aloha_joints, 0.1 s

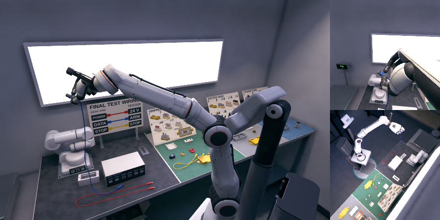R joints -39 7 62 -66 69 67, 672 319 622, 60 34 -73, 76 -54 37, 0, tips 25 51 155, 26 80 157, 9 64 89, -15 62 79, -31 60 72. Torso joints 483. Base. Camera -119 620 921, 60 -68 -42, -75 -67 2
[-0.683, 0.126, 1.082, -1.158, 1.204, 1.163, 0.00, 0.025, 0.051, 0.155, 0.026, 0.080, 0.157, 0.009, 0.064, 0.089, -0.015, 0.062, 0.079, -0.031, 0.060, 0.072, 0.483, 0.000, 0.000, 0.000]

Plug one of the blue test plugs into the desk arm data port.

[-0.683, 0.125, 1.082, -1.158, 1.204, 1.163, 0.00, 0.026, 0.060, 0.150, 0.028, 0.072, 0.152, 0.009, 0.064, 0.089, -0.014, 0.062, 0.079, -0.031, 0.060, 0.071, 0.483, 0.000, 0.000, 0.000]
